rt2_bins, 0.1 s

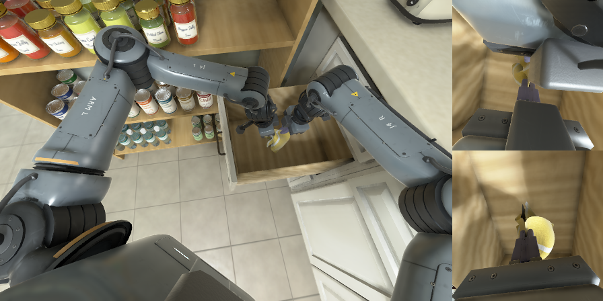R 596 -17 627, 7 12 -99, -73 -67 -13, 3. L 553 33 627, 28 -29 -92, -79 -62 -5, 2. Base. Head 31 69. Camera 208 29 1184, 31 19 -93, 52 -85 0

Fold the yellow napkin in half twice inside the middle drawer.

0 127 129 129 128 128 128 255 128 127 127 128 128 128 255 128 128 128 128 128
